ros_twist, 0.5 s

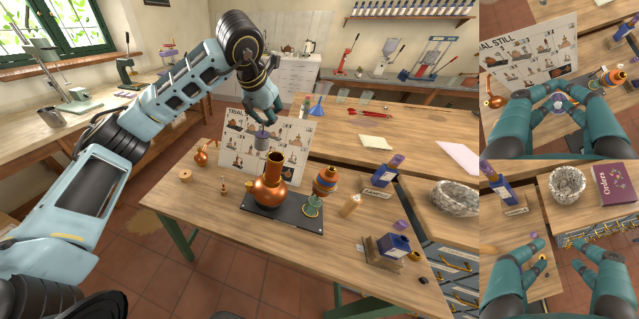R 449 -539 228, 54 -19 -82, -34 -94 0, 39, tips 19 -28 131, 19 28 131, -19 28 131, -19 -28 131. L 566 61 379, 51 -23 -83, -43 -90 -1, 0, tips 19 4 130, 19 -7 131, -19 -14 131, -19 10 131. Base. Head 16 41. Camera 134 21 589, 72 21 -66, 27 -96 0

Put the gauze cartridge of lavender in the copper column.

right_twist: {linear: {x: 0.000, y: 0.000, z: 0.000}, angular: {x: 0.00, y: 0.00, z: 0.00}}
right_gripper: {position: 0.039}
right_thumb: {thumb_x: 0.000, thumb_y: 0.000, thumb_z: 0.000}
right_index: {index_x: 0.000, index_y: 0.000, index_z: 0.000}
right_middle: {middle_x: 0.000, middle_y: 0.000, middle_z: 0.000}
right_ring: {ring_x: 0.000, ring_y: 0.000, ring_z: 0.000}
left_twist: {linear: {x: -0.003, y: -0.056, z: -0.030}, angular: {x: 0.00, y: 0.01, z: -0.16}}
left_gripper: {position: 0.000}
left_thumb: {thumb_x: 0.000, thumb_y: 0.000, thumb_z: 0.000}
left_index: {index_x: 0.000, index_y: 0.000, index_z: 0.000}
left_middle: {middle_x: 0.000, middle_y: 0.000, middle_z: 0.000}
left_ring: {ring_x: 0.000, ring_y: 0.000, ring_z: 0.000}
cmd_vel: {linear: {x: 0.000, y: 0.000}, angular: {z: 0.000}}
head: {pan: 0.00, tilt: 0.00}
